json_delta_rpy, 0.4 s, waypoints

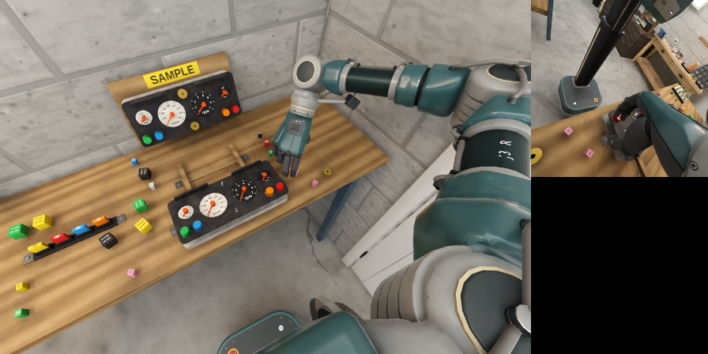R 431 -265 105, 1 3 -100, -67 74 2, 36, tips 15 22 124, 24 72 125, 7 72 125, -10 41 66, -21 40 59. Base. Camera 118 -36 598, 52 -24 -82, -43 -90 0

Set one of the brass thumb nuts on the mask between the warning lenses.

{"arm": {"position": {"x": -11.5, "y": -94.2, "z": -30.0}, "rotation": {"roll": -0.8, "pitch": 0.1, "yaw": 20.8}, "thumb": {"thumb_x": 0.1, "thumb_y": -0.2, "thumb_z": 0.0}, "index": {"index_x": 0.0, "index_y": 0.5, "index_z": 0.0}, "middle": {"middle_x": 0.0, "middle_y": 0.1, "middle_z": 0.0}, "ring": {"ring_x": 0.0, "ring_y": -0.1, "ring_z": -0.5}, "little": {"little_x": -0.5, "little_y": 0.0, "little_z": -0.6}}, "base": {"forward": 0.0, "left": 0.1, "turn_left": 0.0}}
